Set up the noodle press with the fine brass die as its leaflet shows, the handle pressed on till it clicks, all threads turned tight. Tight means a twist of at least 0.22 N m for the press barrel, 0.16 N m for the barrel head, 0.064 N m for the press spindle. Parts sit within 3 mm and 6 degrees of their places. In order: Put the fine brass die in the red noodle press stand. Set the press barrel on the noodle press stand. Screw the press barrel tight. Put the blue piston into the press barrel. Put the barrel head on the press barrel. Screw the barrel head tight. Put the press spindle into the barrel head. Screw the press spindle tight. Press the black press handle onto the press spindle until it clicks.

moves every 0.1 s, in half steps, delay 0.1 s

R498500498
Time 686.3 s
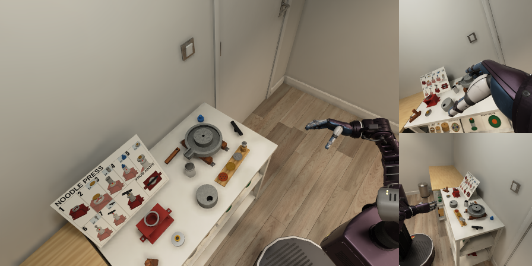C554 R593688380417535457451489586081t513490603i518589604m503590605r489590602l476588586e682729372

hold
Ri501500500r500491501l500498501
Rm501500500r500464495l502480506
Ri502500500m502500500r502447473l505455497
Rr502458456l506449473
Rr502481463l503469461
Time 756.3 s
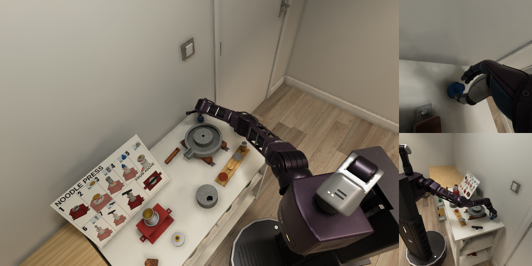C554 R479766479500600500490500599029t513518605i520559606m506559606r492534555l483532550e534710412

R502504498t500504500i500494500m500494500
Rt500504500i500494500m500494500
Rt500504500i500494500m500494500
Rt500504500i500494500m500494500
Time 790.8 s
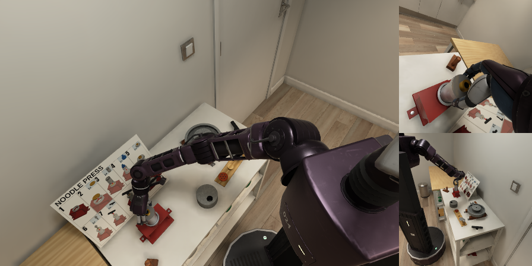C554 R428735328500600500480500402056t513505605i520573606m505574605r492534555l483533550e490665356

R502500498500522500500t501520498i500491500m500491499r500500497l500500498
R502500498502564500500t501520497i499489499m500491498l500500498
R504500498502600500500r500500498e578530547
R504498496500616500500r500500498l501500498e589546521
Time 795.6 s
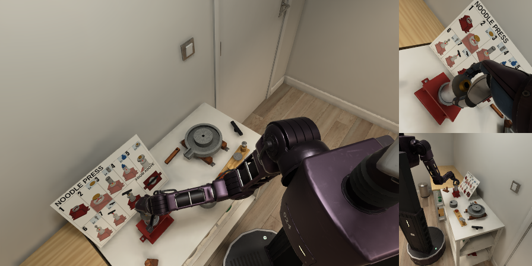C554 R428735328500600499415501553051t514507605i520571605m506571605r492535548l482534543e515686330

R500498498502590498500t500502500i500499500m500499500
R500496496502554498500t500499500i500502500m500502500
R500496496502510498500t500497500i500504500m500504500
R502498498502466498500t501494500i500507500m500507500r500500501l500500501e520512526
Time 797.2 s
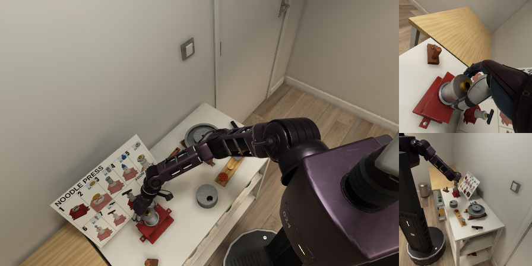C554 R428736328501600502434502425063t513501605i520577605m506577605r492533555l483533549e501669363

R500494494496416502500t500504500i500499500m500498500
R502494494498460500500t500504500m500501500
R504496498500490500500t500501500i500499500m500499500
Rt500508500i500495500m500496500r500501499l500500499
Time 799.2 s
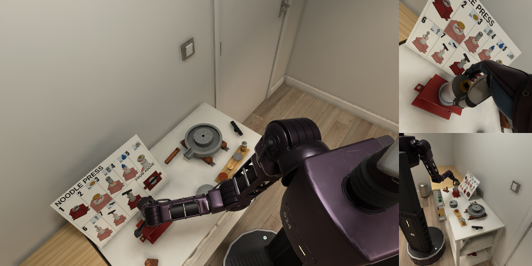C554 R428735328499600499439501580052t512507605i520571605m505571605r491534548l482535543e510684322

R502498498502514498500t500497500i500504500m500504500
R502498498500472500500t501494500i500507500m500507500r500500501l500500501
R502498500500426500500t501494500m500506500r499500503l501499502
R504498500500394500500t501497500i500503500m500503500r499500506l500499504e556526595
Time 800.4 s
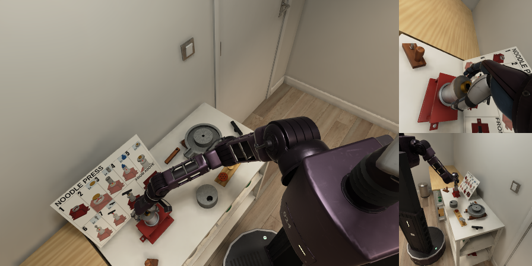C554 R428736327500600501411501453064t513501605i520577605m505577605r492534555l482533549e508674361

R498494502496424502500t500505500i500495500m500495500
R500494498496462502500i500499500m500495500
R502496498498490500500t499500500m501500500
Rt500507500i500497500m500498500
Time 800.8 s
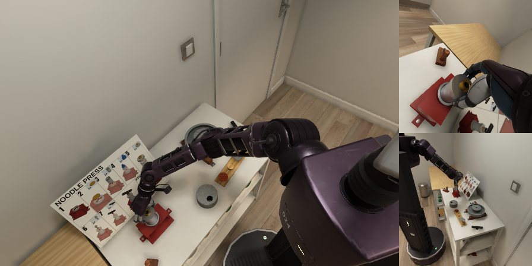C554 R428735328500600500447500415054t513505605i520572605m505572605r492534555l482533550e498667362

R502498498t500515499i500493500m500494499r500500498l501501498
R502498498500514498500t501523497i499489499m500489498
R502500496500550498500t501523497i499489499m500489498r500500497e533516511
R502500496500584500500t501524496i499487499m500487497l500500498e558536501
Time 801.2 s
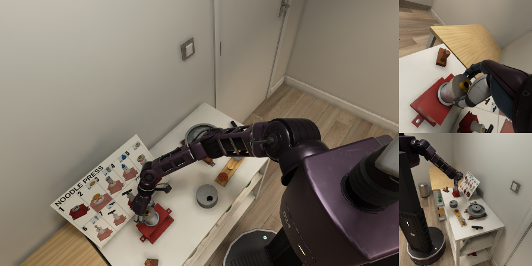C554 R428735328500600500445500416052t513507605i520571605m505572605r492534554l482533548e498667362

R502498496500604502500r500500498
R502498496500610502500t502524496i499488499m500488498r500500498l500500498
R500498498502614500500t504524496r500500498l500500498e557568412
R500498498502616500500
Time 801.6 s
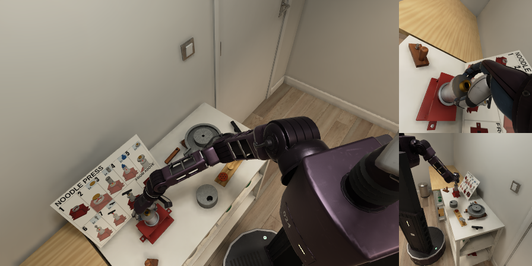C554 R428735327501600499407500463051t511508604i520571605m505571605r492534551l482533546e510675360

R500498498502618500500r500500498l500501498
R502498498502614500500e497526389
R502498500502594500500t507524496r500501498
R502498500504566500500t510524496i497488499m498486497l500501499e478500448
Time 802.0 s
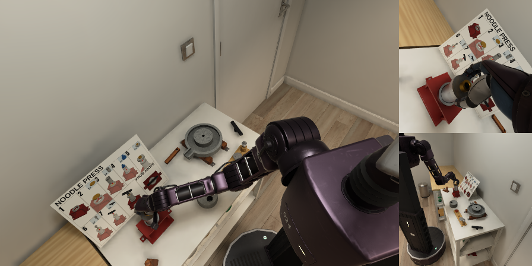C554 R428735327500600499407501537051t508508604i522570605m506572605r492534549l482534544e515685338

R502498500502538500500t513524497
Rt515524497r500501499
hold
Rt518524496i496488499
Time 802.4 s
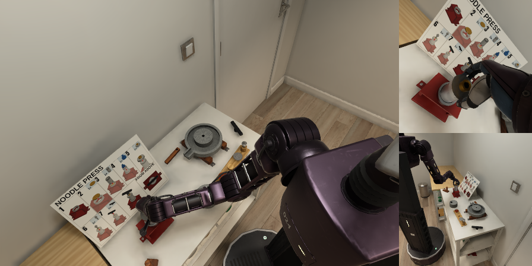C554 R428735328500600499422500562049t505508604i522570605m505571605r492535548l482535543e513685331

hold
Rt510512500i498494500m499494499
Rt499500500i501500500m500499500
R500498498t499498500i501502500m500502500
Rt500496500i500504500m500504500
Rt503490500i499510500m500510500r500500501l500500501
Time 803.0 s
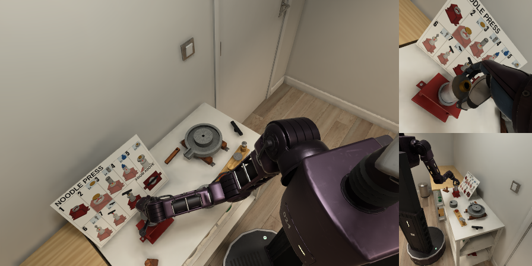C554 R428735328500600500422500563054t504506604i522572605m505573605r492535547l482535543e512685331

Rt506489500r500498503l500498504
Rt506494500i499505500m500504500r500499505l500499503
Rt504499500i499501500l501498504
Rt502502501r500500502l501499503
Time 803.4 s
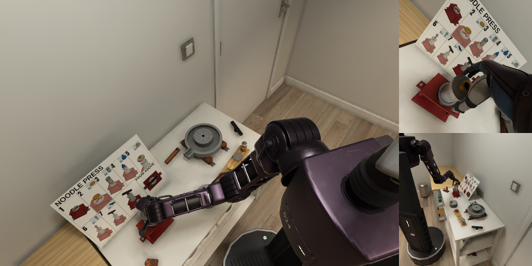C554 R428735328500600500422500563072t510496604i521581605m505581605r492534551l482534546e512685331

Rr500500502l501499503
R502498498t501501500
Rr500500502
Rr500500502l500500501
R502494498
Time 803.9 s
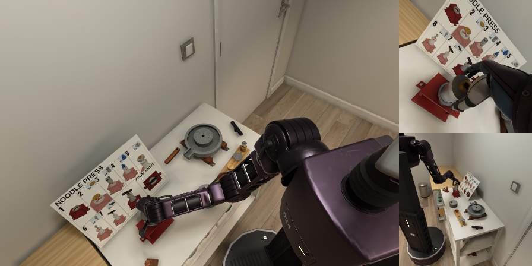C554 R428735328500600500422500563070t512498604i521581605m505581605r492534554l482533550e512685331

R502468498
R508444505502500504500t501507500i499495500m500494500
R545448536502500518500t501513500i499489500m500488500
R588470572505500537500t500512500i500489500m500488500
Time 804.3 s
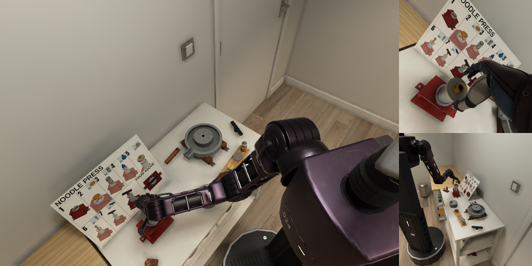C554 R429728328498600500422498563063t513502604i520578606m505577605r492534555l482533550e513685331

R619490594510502545500t500505500i500491500m500495500
R624496599514504543500t500503500i500496500m500496500
R622504596517506536500t500503500i500499500m500498500e656478553
R617512594520508526500t500511499i500497499m500494499r500500499l500500498e634462559
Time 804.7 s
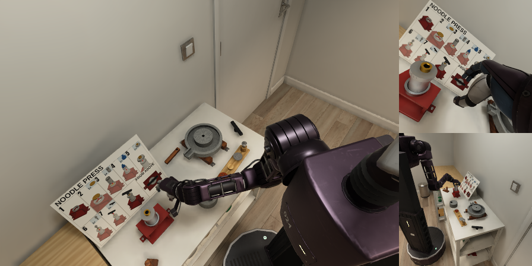C554 R449726346472596507427474563044t513511604i520568606m505568605r492534555l482533550e541688343

R615516594521510516500t500503500i500497500m500498500r499500500l500500499e612456551
R612516596518514505500t500498500i500499500m500501500l500500501
R612514596516518497500i500501500r500500501l500500501
R610514595513522493500e573458518
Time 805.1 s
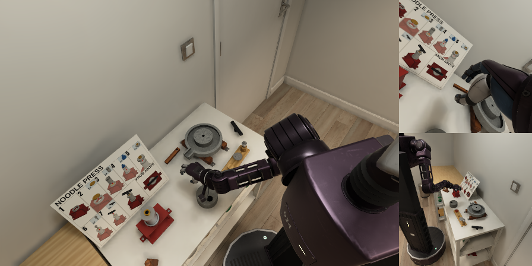C554 R471728365464591520435460564039t513514604i520565605m505566605r491534555l482533550e564680352

R611514593511528491500e558456529
R609514595509532491500e548460524
R609516595507538493500e544468508
R609516593504542494500e536472505
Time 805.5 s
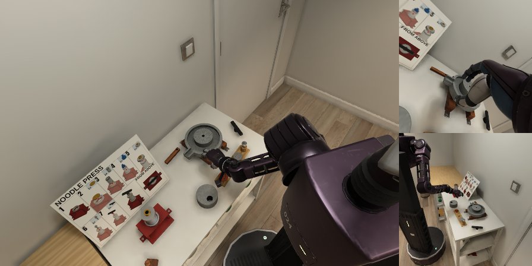C554 R493731384474591532445459573042t513512604i520566605m505567605r492534556l482533550e577672356

R607514593497548494500e527474508
R609512595489556493500e521478512
R606512597476564496500e515478517
R606516597468570499500e506478527
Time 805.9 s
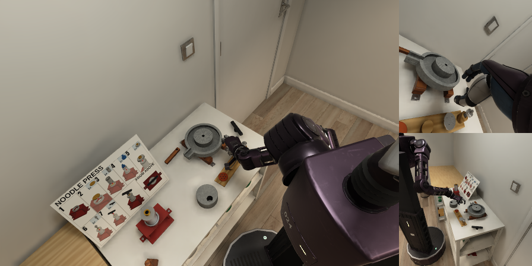C554 R514734403489593534471464589042t513512604i520566605m505567605r492534556l482533550e583667358

R600530597460578501500
R591548588456582502500
R561560559460574503500
R532560531468560501500
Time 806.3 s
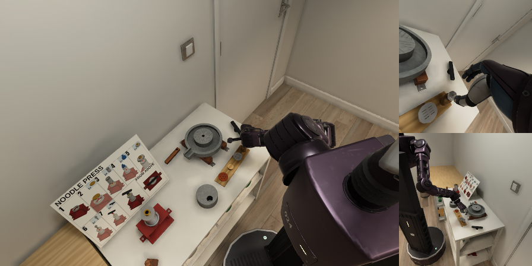C554 R534741421499599511520489597042t513512604i520566605m505567605r492534556l482533550e582664363

R507540507482536501500
R498516498
hold
hold
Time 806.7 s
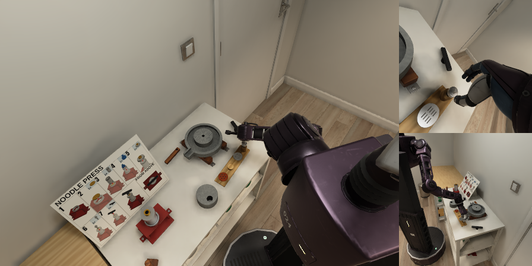C554 R536748423499600500541500591042t513512604i520566605m505567605r492534556l482533550e574668366

hold
hold
hold
R494500498
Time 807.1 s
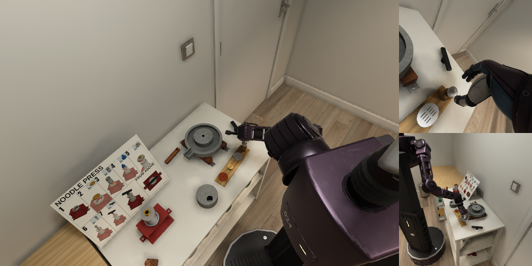C554 R536748423500600500540500591042t513512604i520566605m505567605r492534556l482533550e574668366

hold
hold
hold
R498512498
R500526496
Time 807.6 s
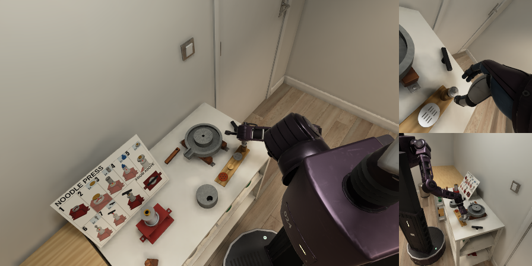C554 R536748423500600500540500592042t513512604i520566605m505567605r492534556l482533550e573668366

R500534494
R498534496
R498532498
R498530498t500506500i500495500m500495500
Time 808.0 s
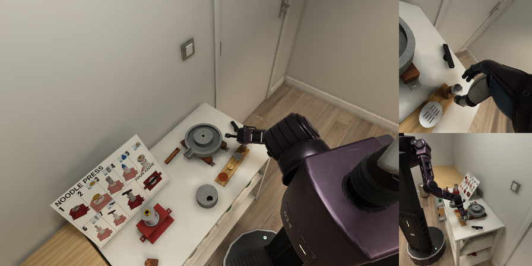C554 R536754422500600500540500592042t513512604i520566605m505567605r492534556l482533550e570671365

R498522498
R500514498i500495500m500495500
Rt500504500i500496500m500495500
Rt500503500i500496500m500495500
